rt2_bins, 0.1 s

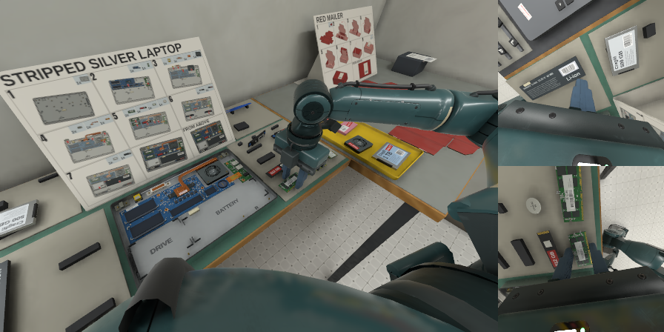R 371 -241 23, 0 0 -100, -93 -37 0, 32. L 368 369 110, 0 0 -100, 92 -38 0, 0. Base. Head -20 46. Camera 105 -27 402, 66 -24 -72, -34 -94 0

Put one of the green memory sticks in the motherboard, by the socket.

0 128 128 128 128 128 127 215 128 128 128 128 128 128 254 128 128 128 128 128
